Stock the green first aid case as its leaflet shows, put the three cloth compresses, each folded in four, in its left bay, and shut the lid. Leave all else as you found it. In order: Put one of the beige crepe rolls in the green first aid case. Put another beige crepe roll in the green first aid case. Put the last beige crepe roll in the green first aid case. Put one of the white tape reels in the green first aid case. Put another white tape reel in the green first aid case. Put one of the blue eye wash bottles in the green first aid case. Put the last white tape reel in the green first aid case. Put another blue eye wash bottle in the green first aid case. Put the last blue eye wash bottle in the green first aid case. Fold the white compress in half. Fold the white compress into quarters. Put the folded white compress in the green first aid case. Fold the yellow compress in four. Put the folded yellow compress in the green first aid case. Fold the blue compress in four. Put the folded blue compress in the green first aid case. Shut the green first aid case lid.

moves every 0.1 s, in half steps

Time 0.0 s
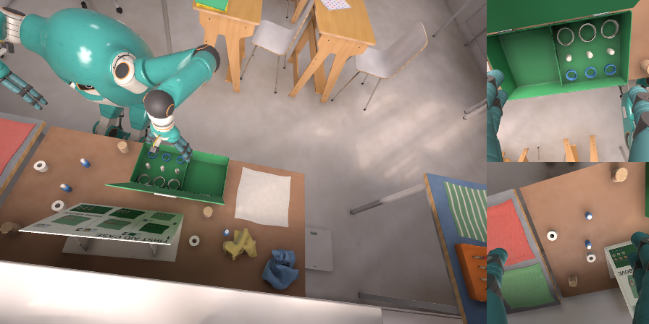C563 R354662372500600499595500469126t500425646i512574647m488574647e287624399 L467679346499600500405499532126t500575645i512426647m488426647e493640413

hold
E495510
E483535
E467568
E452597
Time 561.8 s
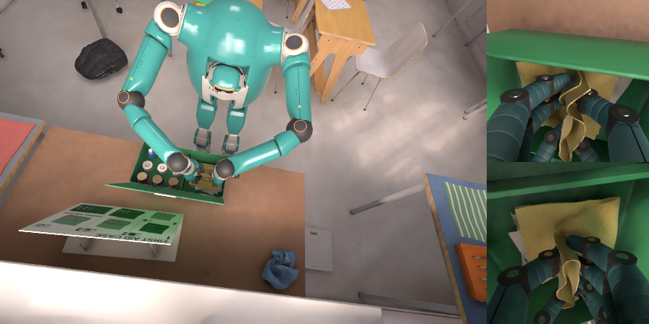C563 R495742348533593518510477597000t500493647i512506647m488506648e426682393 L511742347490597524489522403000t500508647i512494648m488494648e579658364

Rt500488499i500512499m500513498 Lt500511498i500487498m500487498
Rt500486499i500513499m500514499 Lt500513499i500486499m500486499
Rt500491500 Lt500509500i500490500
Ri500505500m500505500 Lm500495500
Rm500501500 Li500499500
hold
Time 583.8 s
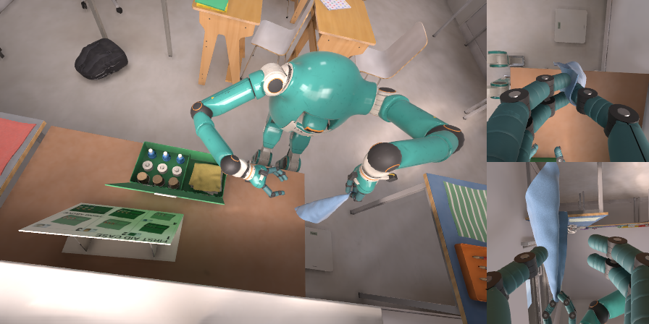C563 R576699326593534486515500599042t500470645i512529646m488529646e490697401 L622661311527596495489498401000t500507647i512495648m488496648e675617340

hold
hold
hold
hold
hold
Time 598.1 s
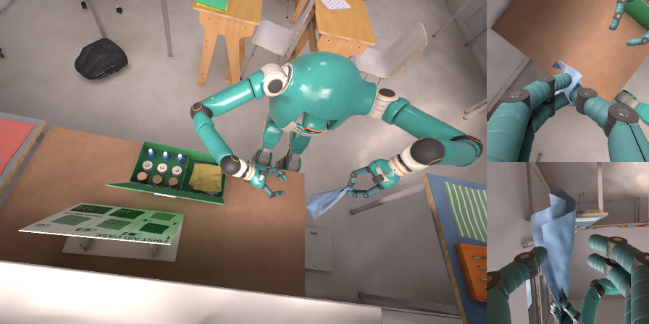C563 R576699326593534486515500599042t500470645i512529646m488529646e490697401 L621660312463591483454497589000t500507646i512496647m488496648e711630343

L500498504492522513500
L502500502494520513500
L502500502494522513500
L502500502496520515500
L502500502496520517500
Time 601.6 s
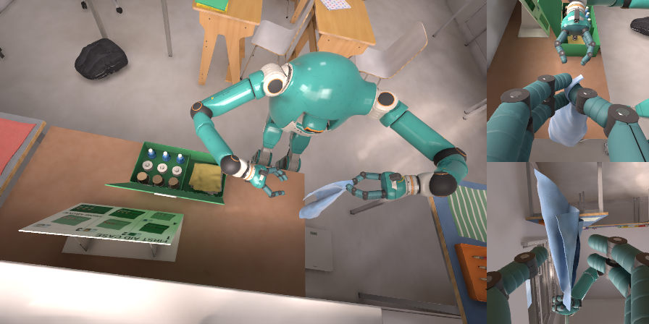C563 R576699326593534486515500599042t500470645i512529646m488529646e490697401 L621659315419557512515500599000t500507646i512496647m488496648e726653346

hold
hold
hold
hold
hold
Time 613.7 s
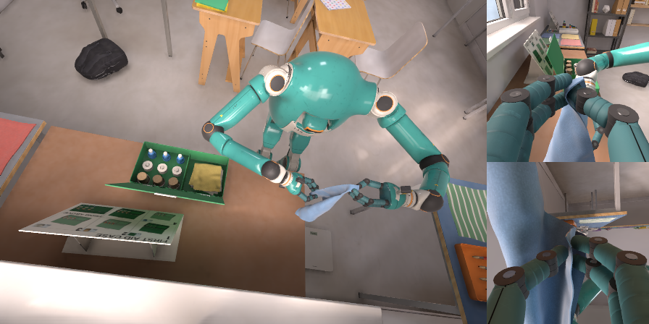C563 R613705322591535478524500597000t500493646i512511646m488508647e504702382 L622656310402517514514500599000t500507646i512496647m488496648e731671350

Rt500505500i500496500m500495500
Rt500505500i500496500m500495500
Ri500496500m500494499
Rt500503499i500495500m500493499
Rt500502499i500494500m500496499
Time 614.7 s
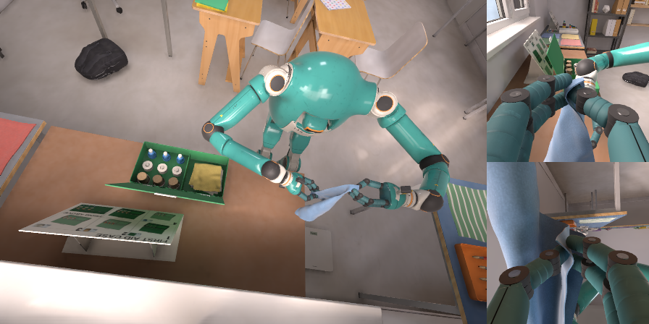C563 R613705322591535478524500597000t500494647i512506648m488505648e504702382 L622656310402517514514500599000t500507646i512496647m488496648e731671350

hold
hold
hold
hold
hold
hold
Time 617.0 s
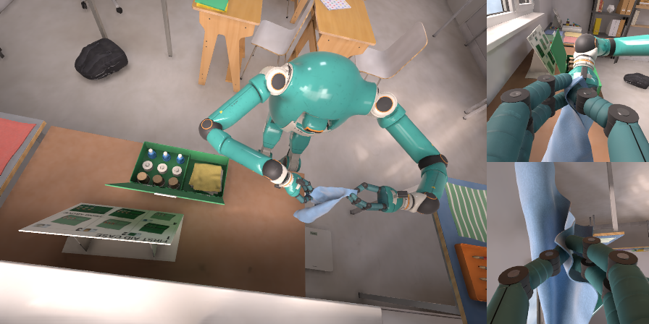C563 R605701318582554482522501598000t500494647i512506647m488505648e501690376 L623662308402518511511496599000t500507646i512496647m488496648e732673351

R474486487507496521500 L505522493
R474486487507496521500 L505520493502498500500e505502505
R474486487505498522500 L505520493504496500500
R474486489505498522500 L505520495504496500500
R474488489505498524500 L503522496504496498500
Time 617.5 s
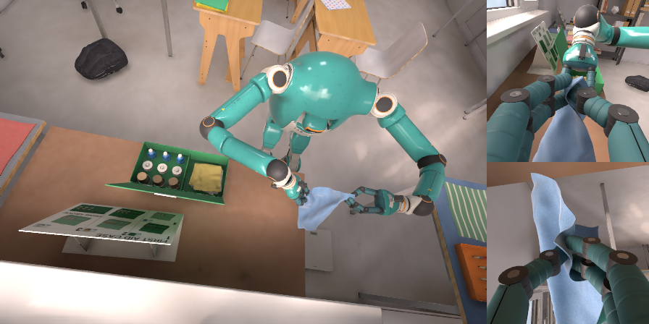C563 R598698315570571487519500598000t500494647i512506647m488505648e502680370 L625668306402518509508493599000t500507646i512496647m488496648e733674353

R478486487505496522500 L503520494
R480484486505496522500 L503520494502498500500
R482484488505498522500 L503520494504498500500
R483484490503498522500 L503520496504496500500
R485486490503498522500 L503522496
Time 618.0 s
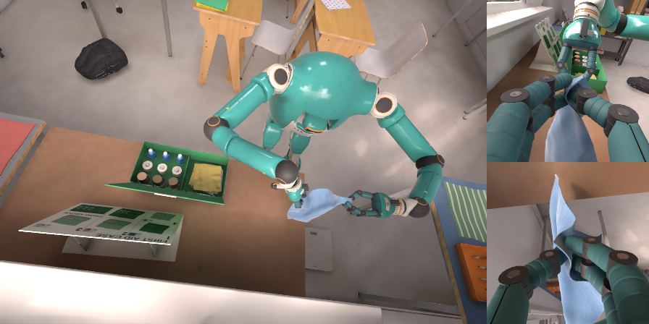C563 R592695312554584491516500599000t500494647i512505647m488505648e506671364 L626674304402518507505490599000t500507646i512496647m488496648e733677354

R484484488503498522500 L503522496502498500500
R484484488505498522500 L503520494504496500500
R485486490505498522500 L501520494
R485486490503496524500 L501520496502498498500
R484484488503496524500 L501522496502498498500
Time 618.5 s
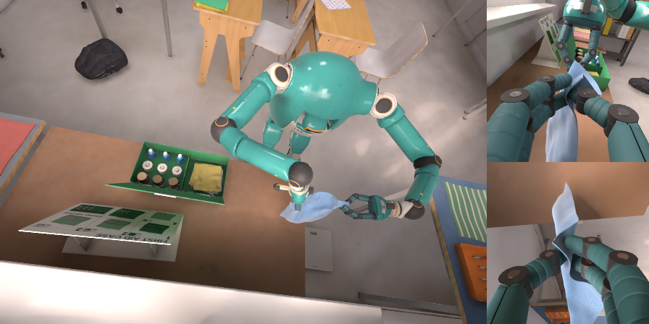C563 R587691309535594495514501599000t500494647i512505647m488505648e512663358 L626679303402519505503488599000t500507646i512496647m488496648e733679355

R484484488503498522500 L503522494504496500500
R485486490505498522500 L503522494504496500500
R483486490505498522500 L503520496
R485486490502498520500 L503518496502498500500
R487490492502498518500 L501516496
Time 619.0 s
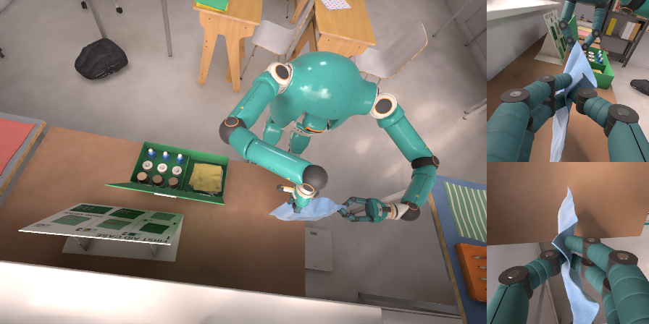C563 R582687306516599498512500599000t500494647i512505647m488505648e519656354 L627685301402519503500485599000t500507646i512496647m488496648e733682356

R491492493502498514500e513474494 L501512496502498500500
R496494497501498508500e508476497 L502508498
R498496498500500504500e506486497
L500500500
hold
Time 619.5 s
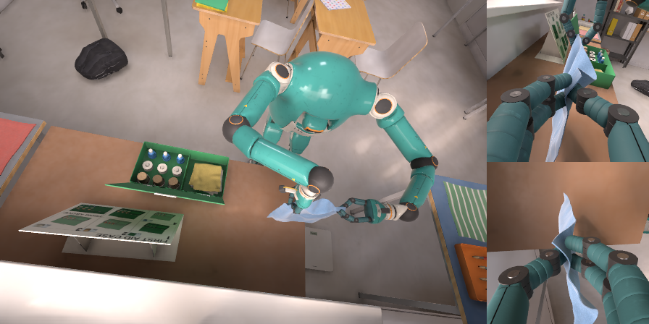C563 R581686305511599499511500599000t500494647i512505647m488505648e521651353 L627686301402519502499484599000t500507646i512496647m488496648e733683356

hold
hold
hold
hold
hold
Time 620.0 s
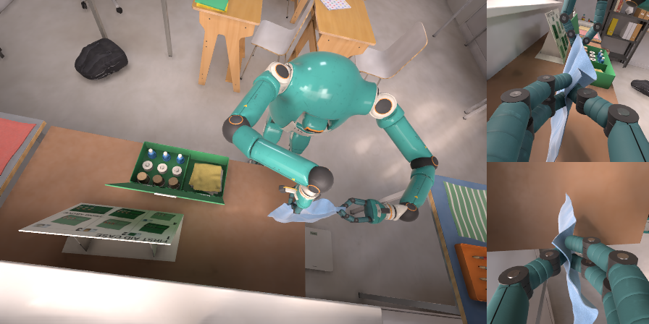C563 R581686305511599499511500599000t500494647i512505647m488505648e521651353 L627686301402519502499484599000t500507646i512496647m488496648e733683356

hold
hold
hold
hold
hold
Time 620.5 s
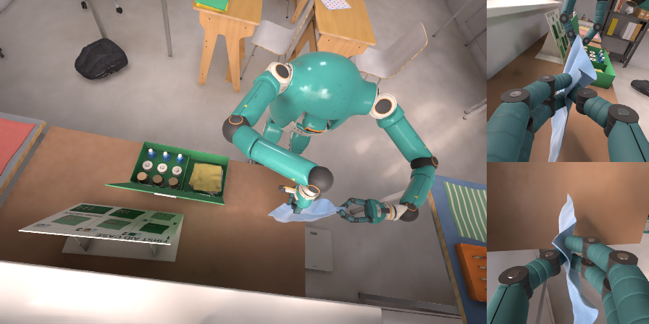C563 R581686305511599499511500599000t500494647i512505647m488505648e521651353 L627686301402519502499484599000t500507646i512496647m488496648e733683356

hold
hold
hold
hold
hold
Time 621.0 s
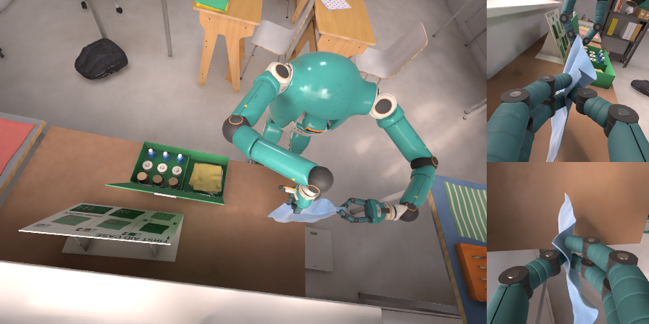C563 R581686305511599499511500599000t500494647i512505647m488505648e521651353 L627686301402519502499484599000t500507646i512496647m488496648e733683356

hold
hold
hold
hold
hold
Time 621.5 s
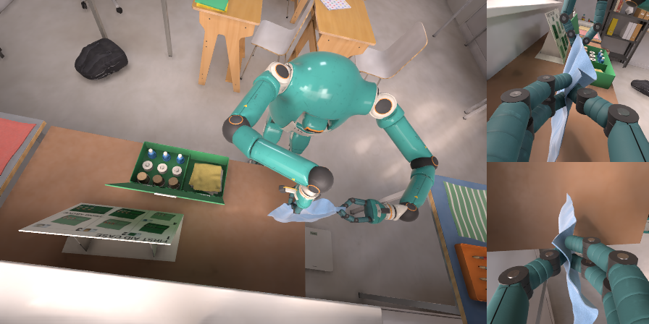C563 R581686305511599499511500599000t500494647i512505647m488505648e521651353 L627686301402519502499484599000t500507646i512496647m488496648e733683356

hold
hold
hold
hold
hold
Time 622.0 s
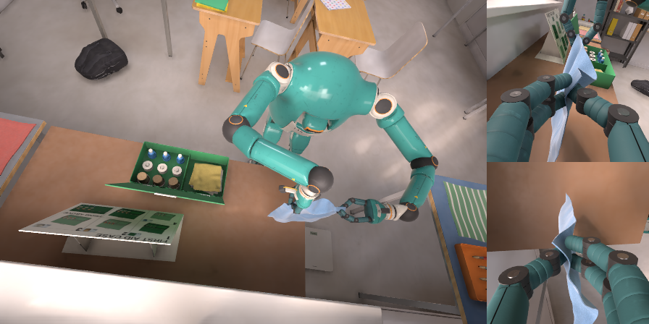C563 R581686305511599499511500599000t500494647i512505647m488505648e521651353 L627686301402519502499484599000t500507646i512496647m488496648e733683356

hold
hold
hold
R498506500 L500506500
R494512501 L500514500e502498502
R490522501 L502524500e502504504
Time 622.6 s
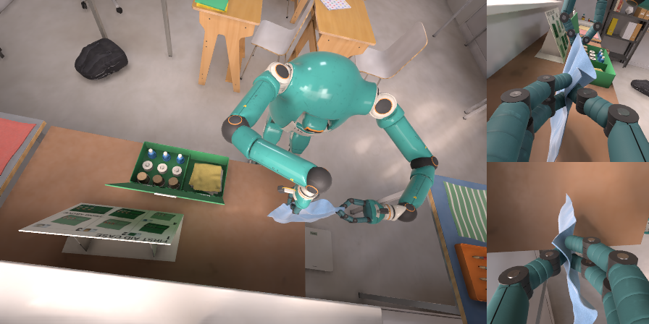C563 R581688305511599499511500599000t500494647i512505647m488505648e521652353 L627688301402519502499484599000t500507646i512496647m488496648e733683356

R486532502 L504532500
R488540503498500500500 L504542503
R493540507494500501500 L503542508498500500500
R498536518492500501500 L502536518496500500500
R501528528492500501500 L503526528494500499500
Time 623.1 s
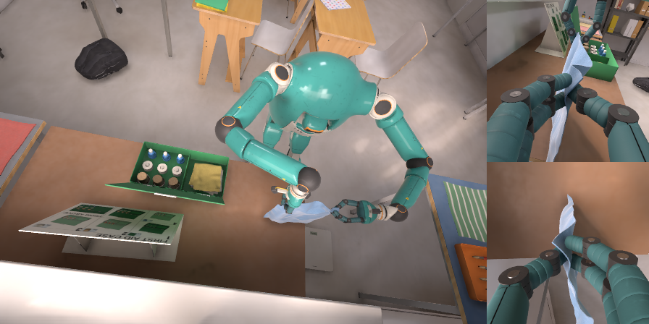C563 R579698308510599494511504599000t500494647i512505647m488505648e516657356 L628699303402519502499486599000t500507646i512496647m488496648e734688359

R504520536492500501500 L507518537e516522530
R505516542490500501500 L507516541496500500500
R505516544490500501500 L505518544494500503500
R505520544490500501500 L505518542494500501500e516524534
R505522542490500501500 L505520540496500500500e514526535
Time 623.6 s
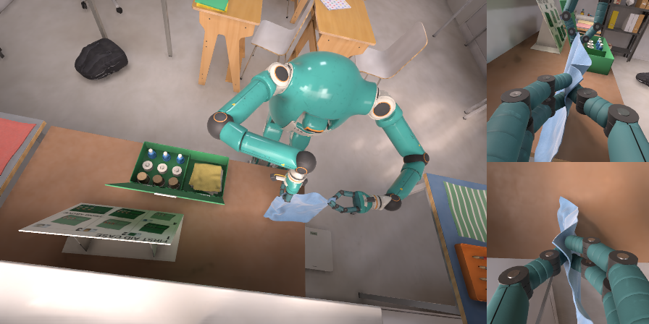C563 R580703319509598485511514598000t500494647i512505647m488505648e509660361 L630703315402519501499491600000t500507646i512496647m488496648e739693368

R505524540492500501500 L505524540496500500500e510528533
R507524537494500501500 L505526538496500500500e506532535
R506528535494500501500 L504528536496500500500e503536538
R504530536494500501500 L504528534e500534536
R502532536 L504530534
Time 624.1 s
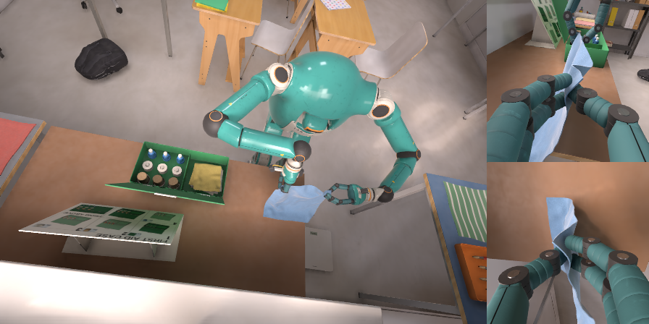C563 R581711329509597479511521597000t500494647i512505647m488505648e505663364 L631711324402519500499494600000t500507646i512496647m488496648e740702378

R504530534 L504530534
R504532532 L504532534e502526534
R504534532 L504534532e497534539
R504534532 L504534532
R506534530502500500500 L504534530
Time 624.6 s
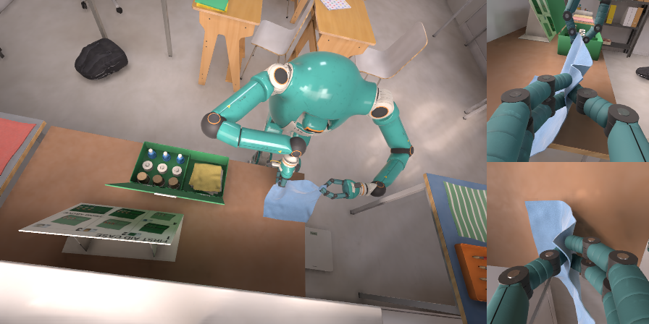C563 R582720338509597479511520597000t500494647i512505647m488505648e504668366 L632720333402519500499494600000t500507646i512496647m488496648e741709387

R505536528506500499500 L503536528502500500500e494526533
R503534524506500499500 L503534524504500500500e488532536
R503532522504500500500 L503530522
R502522516504500500500 L502522516
R501514510 L501514510
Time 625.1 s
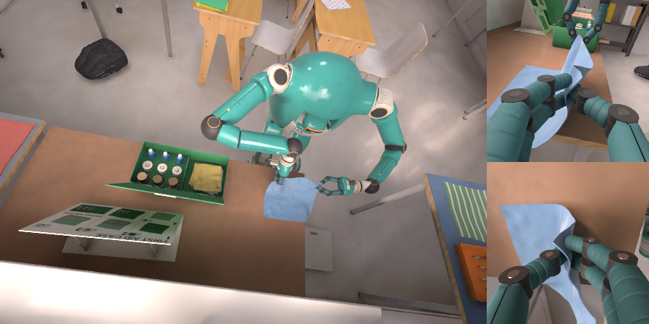C563 R583728344509598483511516598000t500494647i512505647m488505648e504673367 L632728339402519500499493600000t500507646i512496647m488496648e739714395

L500506504
L500502502
R500500500
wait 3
R498504496502500500500 L501504496502500500500
R497508490504500500500 L503508492504500500500
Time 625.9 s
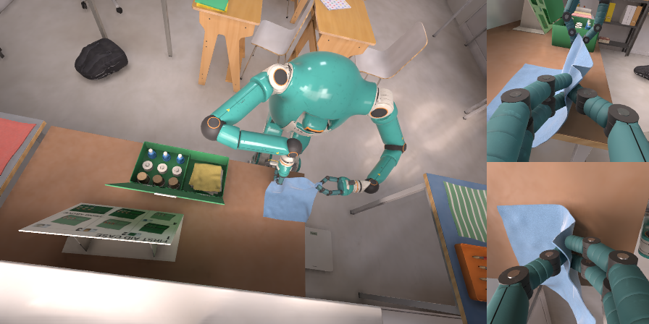C563 R583729344509598484511515598000t500494647i512505647m488505648e503673367 L633729339402519500499492600000t500507646i512496647m488496648e739715396

R496512482510500499500 L504512483506500499500
R497516474512500499500 L503516475506500499500
R496518468512500499500 L502518468506500499500
R494520465512500499500 L500518464506500499500
R493518463510500499500 L497518462504500500500
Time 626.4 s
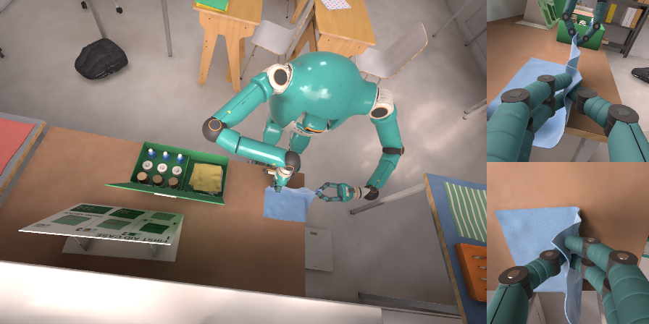C563 R582733337510599494511505599000t500494647i512505647m488505648e505675366 L633733332402519502499486599000t500507646i512496647m488496648e736717391

R495516462508500499500 L495518462504500500500
R495516462e513500488 L495518462
R495518462502500500500 L496518464
R496518464502500500500 L496518464
R496520466 L496520466502500498500
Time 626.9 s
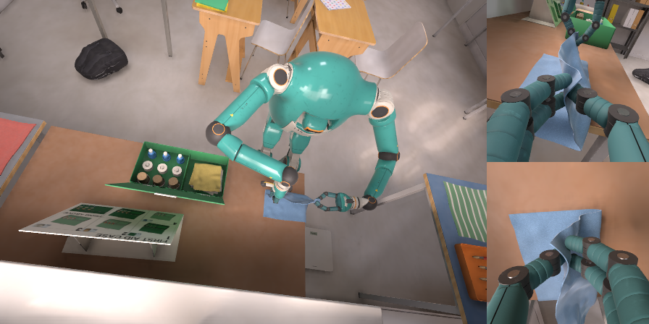C563 R581738326511599499511500599000t500494647i512505647m488505648e509677363 L632738322402519502499485599000t500507646i512496647m488496648e730719384

R496524468502500500500 L496524466
R494526468506500499500 L496528468504500500500
R496528470510500499500 L497530472506498499500
R497530474512500499500 L497530474506498499500
R497530478512500499500 L497530478506500499500
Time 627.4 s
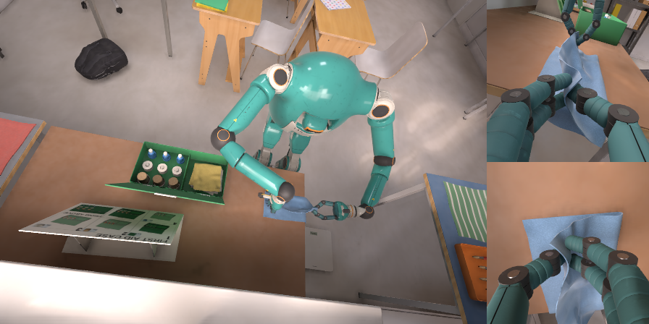C563 R580745318511599506511493599000t500494647i512505647m488505648e514680360 L631745313402519502499481598000t500507646i512496647m488496648e723722378

R498528482510500499500 L498528482506500497500
R498522486506500499500 L499522488
R499514492504500500500 L499514494502500500500
L500506498
R500502500
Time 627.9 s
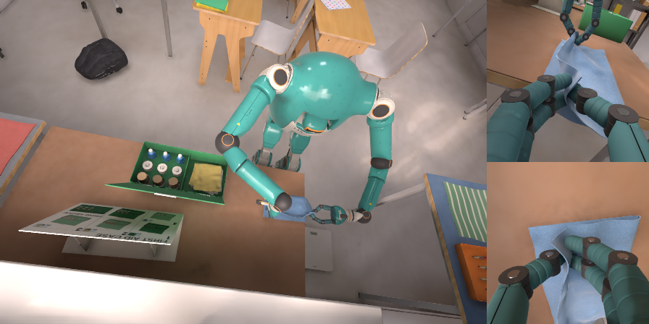C563 R579750315512598512511486598000t500494647i512505647m488505648e517683359 L631750311402520503499477597000t500507646i512496647m488496648e719723375

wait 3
Rt500509496i500495498m500492496 Lt500492496i500505497m500506497
Rt500499498i500503499m500501498 Lt500501498i500497499m500497498
Rt500489499i500512500m500512499 Lt500511499i500487500m500487499
Rt500485499i500514500m500515499 Lt500514499i500485500m500484499
Rt500486500i500512501m500515500 Lt500513500i500486500m500486500
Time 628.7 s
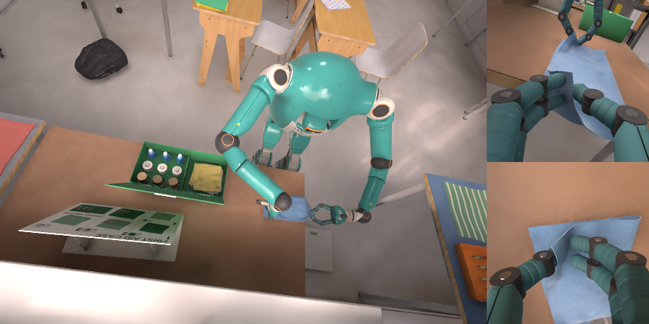C563 R579750315512599512511487598010t500486645i512514646m488513647e517683359 L631750311402520503499478597011t500515645i512487647m488487646e719723375

Rt500493500m500508500 Lt500507500i500493500
Rm500503500 Lm500497500
Ri500501500
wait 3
R500500498 L500502496504500500500
R500500496496500500500 L499502494508500499500
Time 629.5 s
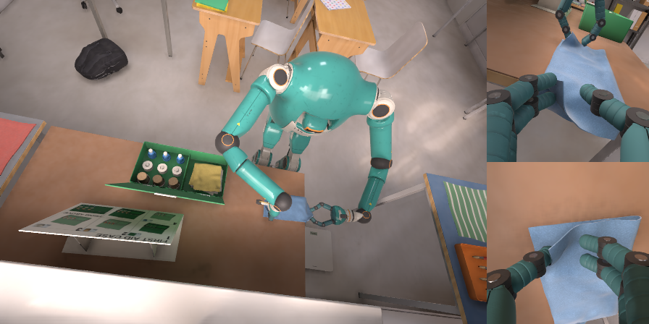C563 R579750315512599512511487598024t500479646i512520647m488520647e517683359 L631750310402520503499477597024t500522645i512480647m488480646e719722375

R499498492490500501500 L499500490512500499500
R499498490488500501500 L500500486518500498500
R497498488486500502500 L500502484522500497500
R496500486482500502500 L500502482524500499500
R496500486482500502500 L502500484524500499500
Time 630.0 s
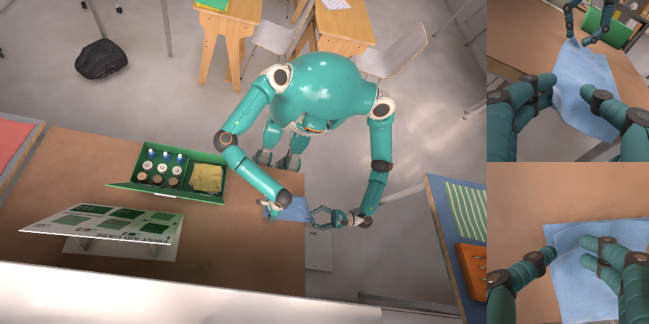C563 R579750312511599500511499599024t500479646i512520647m488520647e515682360 L631750306402520507498460592024t500522645i512480647m488480646e716721370

R499500490484500502500 L506500483524502497500
R499498490484500502500 L508502485526502497500
R499498490482500502500 L510502485526502497500
R499496492484500502500 L515502488524502499500
R499492494488500501500 L517502492524502499500
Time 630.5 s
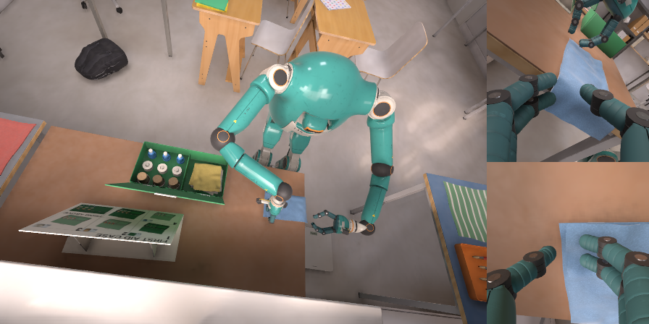C563 R579749309509598485511514598024t500479646i512520647m488520647e513682362 L634751303403519514499440580025t500522645i512480647m488480646e713717363

R499488494492500501500 L522504495524502499500
R500484496494500501500 L524502495524502499500
R500484496 L522502495522502499500
R500486496496500500500 L520502496520502498500
R500490498 L514502498516502498500
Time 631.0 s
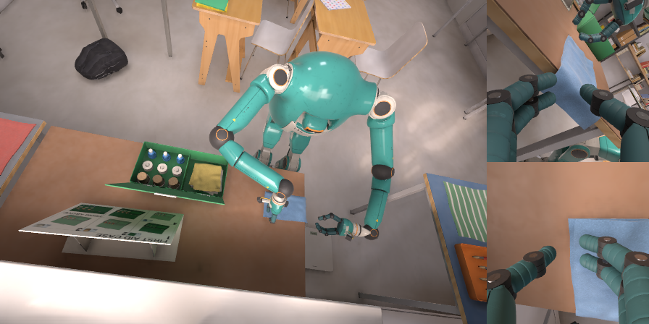C563 R578745307508597479511520597024t500479646i512520647m488520647e512681362 L640751302403517519500424565025t500522645i512480647m488480646e710715359

R500494500 L508502499508500499500
R500496500 L504500500504500500500
hold
hold
hold
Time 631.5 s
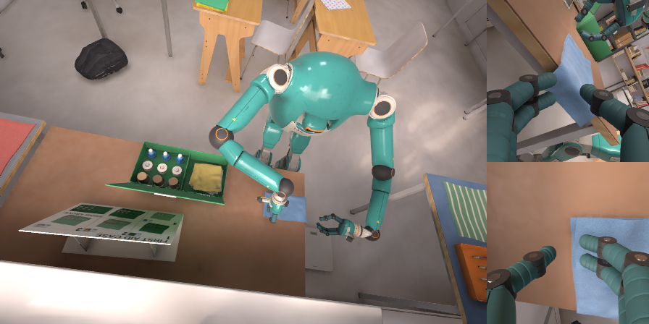C563 R578744307508597479511520597024t500479646i512520647m488520647e511680362 L641751301403516520500421562025t500522645i512480647m488480646e710715358

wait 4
R500498500t500494500i500506500m500505500 L500502500502500500500t500506500i500493500m500494500
R500492502t500491500i500509500m500509500 L502504502506500501500t500515500i500485500m500485500
R500484502502500500500 L502504504512500501500t500522500i500477500m500478500
R500478504504500500500 L505504505518500500500t500518500m500481500
R500474504506500499500 L505506507520502500500
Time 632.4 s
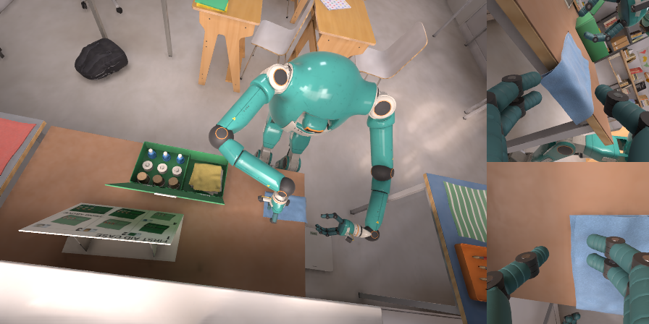C563 R578741308509598480511519598041t500471646i512528647m488528647e511679362 L642752302403514522500416555063t500541645i512461647m488461647e709715358

R500474504 L507508507522502499500m500495500
R500474504504502500500 L507506507524500499500
R501472506506500499500e500478496 L507506507524500497500
R501470506506500497500 L507508507524502497500
R499472504506500497500 L505506507522502499500
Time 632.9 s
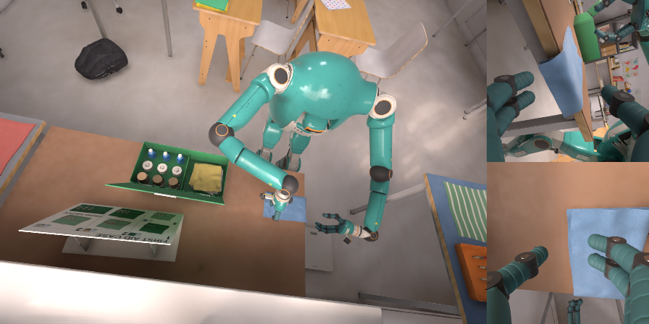C563 R579734309510598484511514598042t500470646i512529647m488529647e511674361 L643754304404510525499406535071t500545645i512457647m488456647e706714356

R497474506507500495500 L501508508522498497500
R495474507507500493500 L499508508520494496500
R493474507507500491500 L497508510517490492500
R491474507507500491500 L491508511517488490500
R493474509507498489500 L489506509515486490500
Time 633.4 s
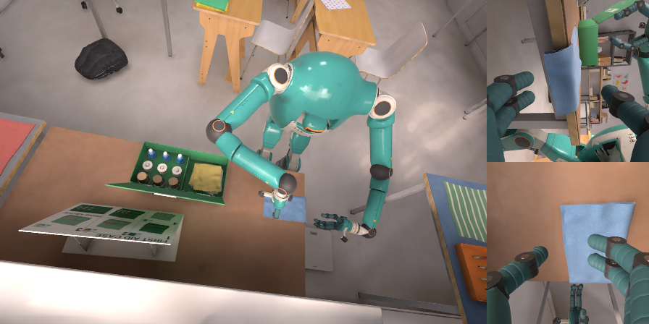C563 R577726311516598491512507599042t500470646i512529647m488529647e508671363 L643756307403511521493402517071t500545645i512457647m488456647e710716361

R493474509507498489500 L489506509515486490500
R493476507507500491500 L491506509515486490500
R495478505507500493500 L491506509513488492500
R497484504505500495500 L493506507509492495500
R498490502503500496500 L497504504505494495500
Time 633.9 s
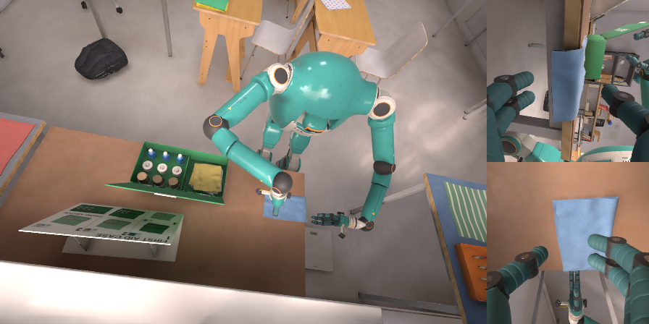C563 R576720313523597497511500599042t500470646i512529647m488529647e505669365 L640758309402516512484401503071t500545645i512457647m488456647e717718367

hold
hold
hold
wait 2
L496500499
L494500499
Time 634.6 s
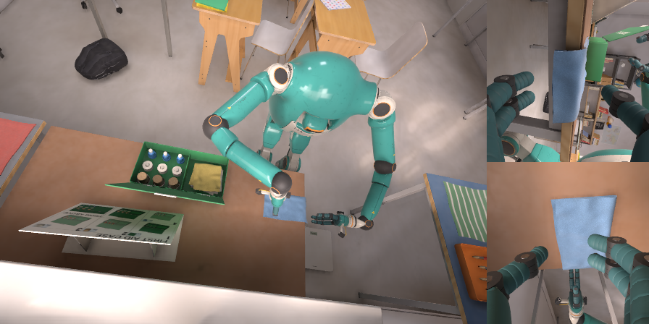C563 R576720314524597498511500599042t500470646i512529647m488529647e505669365 L639758309402517511483402502071t500545645i512457647m488456647e718718368

L488502497
L484502498
L479502496
L477502497
L477504497
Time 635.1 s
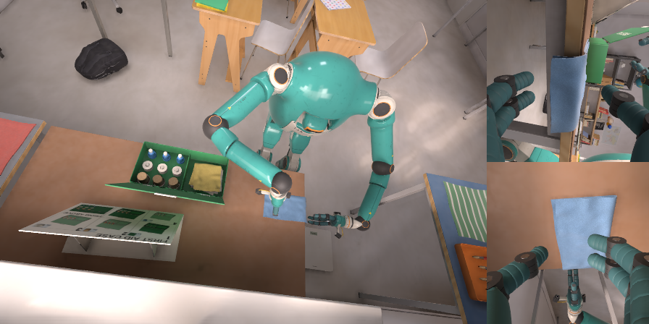C563 R576720314524597498511500599042t500470646i512529647m488529647e505669365 L635759308402517511483402502071t500545645i512457647m488456647e715719367

L480504498
L478502501e495500493
L478500501
L478498503
L478496503
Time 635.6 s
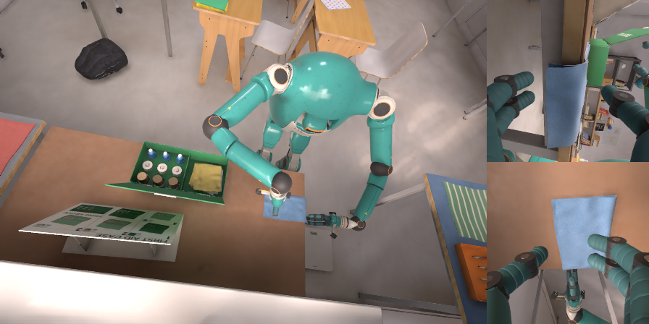C563 R576720314524597498511500599042t500470646i512529647m488529647e505669365 L629759308402517511483402502071t500545645i512457647m488456647e713719365

L478496503
L480494502
L486488502
L494484501
L502482500
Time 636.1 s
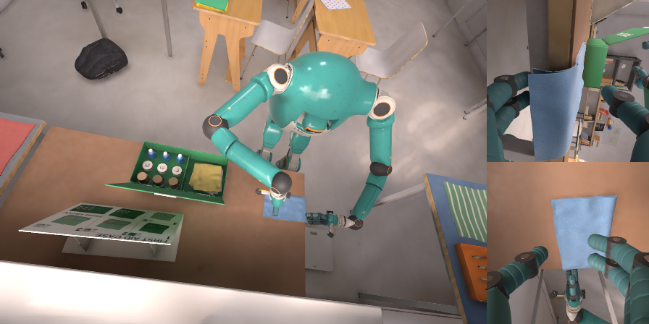C563 R576720314524597498511500599042t500470646i512529647m488529647e505669365 L624756309402518511482402502071t500545645i512457647m488456647e713719365

L508482499
L512482499
L512482499
L512482499
L508480499
